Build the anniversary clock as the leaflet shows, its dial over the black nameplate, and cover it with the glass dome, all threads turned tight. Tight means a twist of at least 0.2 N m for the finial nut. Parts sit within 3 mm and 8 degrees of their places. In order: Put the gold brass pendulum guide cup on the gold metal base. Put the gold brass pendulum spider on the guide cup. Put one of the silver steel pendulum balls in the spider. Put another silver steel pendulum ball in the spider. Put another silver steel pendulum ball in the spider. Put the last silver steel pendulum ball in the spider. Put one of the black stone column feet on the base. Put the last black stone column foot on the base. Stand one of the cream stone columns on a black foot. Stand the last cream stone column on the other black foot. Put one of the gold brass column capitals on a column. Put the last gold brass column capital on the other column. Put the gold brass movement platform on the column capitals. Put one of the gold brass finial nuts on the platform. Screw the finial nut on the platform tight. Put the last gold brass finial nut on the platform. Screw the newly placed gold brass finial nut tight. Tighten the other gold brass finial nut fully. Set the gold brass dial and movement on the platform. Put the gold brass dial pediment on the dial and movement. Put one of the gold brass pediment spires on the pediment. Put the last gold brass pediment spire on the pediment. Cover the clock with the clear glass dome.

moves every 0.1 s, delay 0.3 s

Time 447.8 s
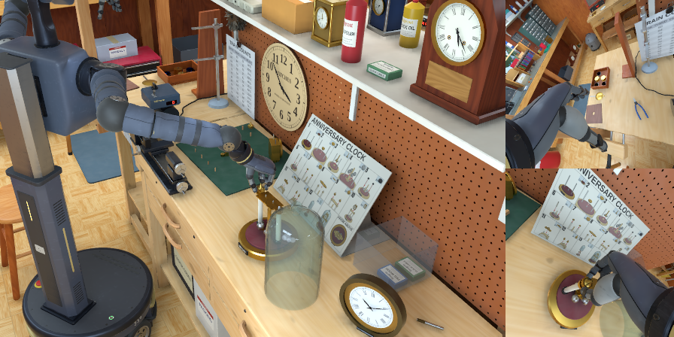C533 R507738585500600500596500527009t515529625i515563625m507543565r491541557l479541552e409664568 L355668798500600500452500412096t515512623i521394624m504394625r487393622l472396602e271656778

hold
Rt501508498i501493498
Rt500501500i500499500m501499501r500499500l500499500
Rt500499500i500501500m501499501
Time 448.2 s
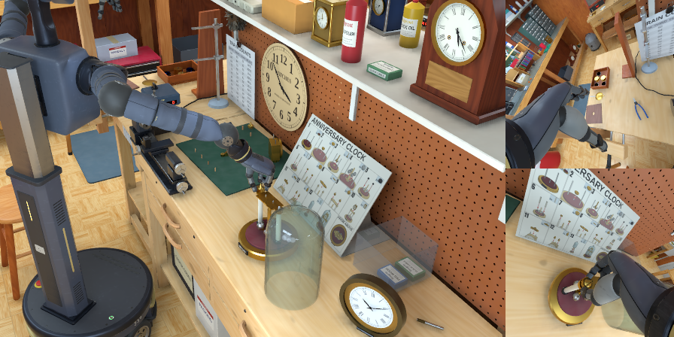C533 R507738585500600500599500514010t515529625i515563625m507545563r490542556l478541551e411657570 L355668798500600500452500412096t515512623i521394624m504394625r487393622l472396602e270656778

Rt500498500i500502500
Rt500497500i500503500
Rt500497500i500503500
Rm500500501r500500501l501500501
Rt500499500m499499505r500500504l500500503
R500500500500495500500m499499507r500499504l501499503
